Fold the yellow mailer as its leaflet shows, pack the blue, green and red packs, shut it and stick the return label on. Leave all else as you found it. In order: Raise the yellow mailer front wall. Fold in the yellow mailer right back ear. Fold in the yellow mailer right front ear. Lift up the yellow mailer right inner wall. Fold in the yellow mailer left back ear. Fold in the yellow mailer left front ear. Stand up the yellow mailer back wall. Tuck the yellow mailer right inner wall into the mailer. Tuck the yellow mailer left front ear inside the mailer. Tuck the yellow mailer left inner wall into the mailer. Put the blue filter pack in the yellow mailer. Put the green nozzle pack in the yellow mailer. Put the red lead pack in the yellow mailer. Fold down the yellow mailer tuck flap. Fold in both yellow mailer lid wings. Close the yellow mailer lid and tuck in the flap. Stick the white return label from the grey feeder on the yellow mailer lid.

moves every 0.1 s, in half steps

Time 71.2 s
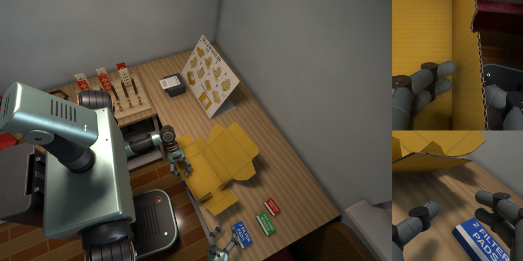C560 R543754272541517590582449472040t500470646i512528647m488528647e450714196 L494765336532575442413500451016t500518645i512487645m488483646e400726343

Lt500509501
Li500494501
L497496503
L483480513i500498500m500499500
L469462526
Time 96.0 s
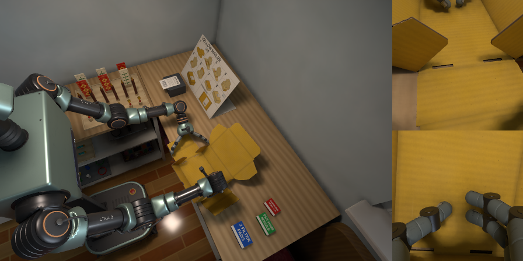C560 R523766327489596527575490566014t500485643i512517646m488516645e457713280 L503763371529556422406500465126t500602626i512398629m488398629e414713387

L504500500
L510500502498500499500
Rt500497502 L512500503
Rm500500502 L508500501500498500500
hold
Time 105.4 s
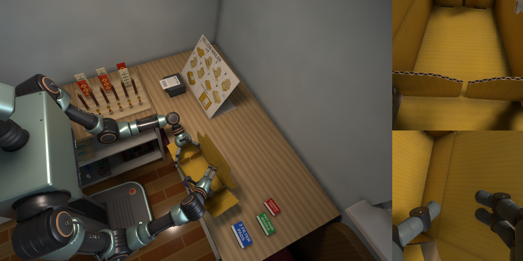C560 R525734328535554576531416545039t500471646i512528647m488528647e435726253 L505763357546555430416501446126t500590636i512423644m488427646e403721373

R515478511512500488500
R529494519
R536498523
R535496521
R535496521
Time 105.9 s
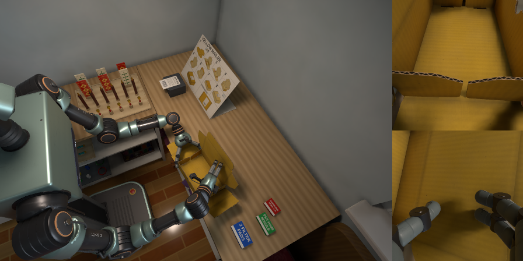C560 R532731333538548579526413541039t500471646i512528647m488527647e440725257 L505763357546555430416501446126t500591636i512424644m488427646e403722373

R537498522
R538502524m500502500
R534504523m500503501
R521502513m500505501
hold
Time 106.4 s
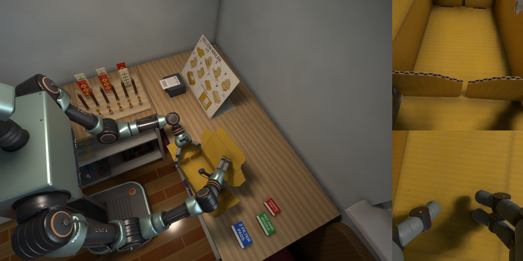C560 R541731338538548579526413541038t500471646i512528647m488525646e447722263 L505763357546555430416501446126t500591636i512424644m488427646e403722372

Rm500506501
hold
Rm500505501
R496500498m500505501
R479496489
R458494476
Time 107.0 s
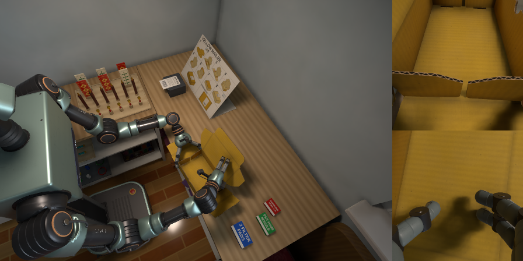C560 R538731336538548579526413541041t500471646i512528647m488530647e445723262 L505763357546555430416501446126t500591636i512424644m488427646e403722372

R448498470
R451502467501500503500t500495500i500505500m500505500
R470504457505504515500t500491500i500509500m500508500
R494502446509508530500m500505500
R511504427511512546500
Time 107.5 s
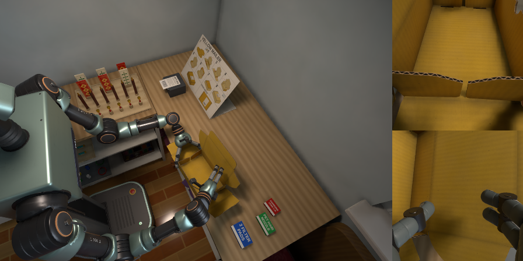C560 R530732324534550580541416535055t500464646i512535647m488537647e439725249 L505763357546555430416501446126t500591636i512424644m488427646e403722372

R520504409515518558500
R530504402516526561500
R535504406517530559500
R540506408517532559500 Lt500482509m500525506
R543510412516536554500
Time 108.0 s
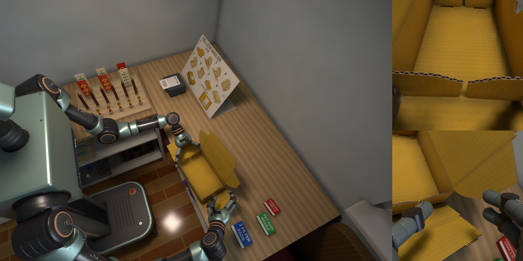C560 R539733298526554580586449507057t500463646i512536647m488537647e449714227 L505763357546555430416501446126t500591636i512424644m488427646e403722372

R542518414517538553500
R539526417519540553500
R532534422521540554500
R523544429522540552500
R508558438521540554500
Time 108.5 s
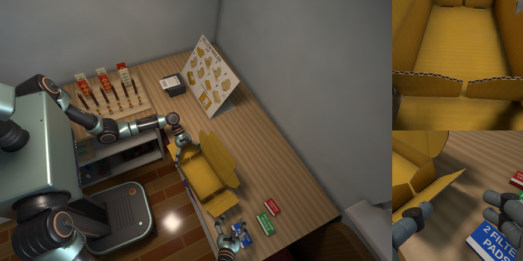C560 R548743277529552581594500467057t500463646i512536647m488537647e452707220 L505763357546555430416501446126t500590636i512424644m488427646e403722372

R494570448521538554500
R485564463517528544500
R481552477512520533500
R486528492507510520500
hold
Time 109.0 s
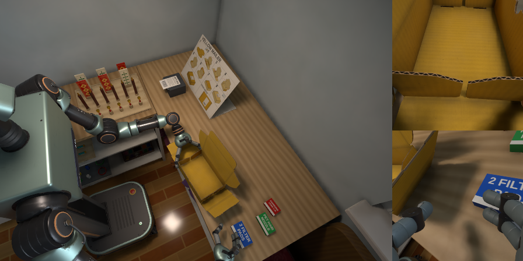C560 R545756269528550582581533451057t500463646i512536647m488537647e451708220 L505763357546555430416501446126t500590636i512423644m488427646e403722372

hold
hold
hold
R498492516498494495500
R499486534498490490500
R506488544
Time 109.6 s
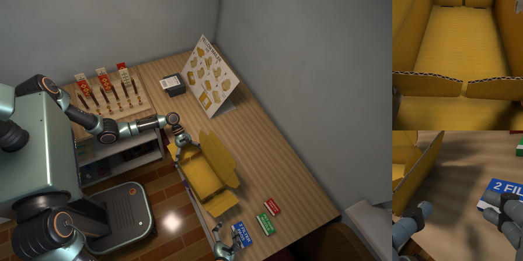C560 R545755272527551582583531453057t500463646i512536647m488537647e451709221 L505763357546555430416501446126t500590636i512423644m488427646e403722372

R509492547499498497500
R506492544
R502486542
R499476543498508504500
R497468549497514507500
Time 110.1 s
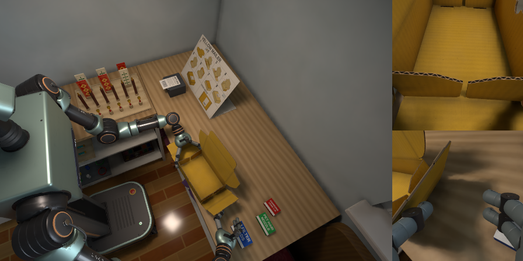C560 R547753283527551582584529454057t500463646i512536647m488537647e452712227 L505763357546555430416501446126t500590636i512423644m488427646e403722372

R496468550496516509500
R496470552495518511500
R493474553495518511500t500499500
R491480553496518509500
R488486556495522511500
